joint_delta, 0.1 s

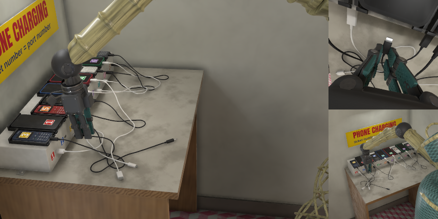R joints 116 4 10 64 -11 -57 26, 937 -189 66, -8 3 -100, -32 -95 0, 15. Torso joints 637. Base. Camera 825 929 802, -11 -85 -52, -99 15 -4

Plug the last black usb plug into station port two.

R476500501463501481491485
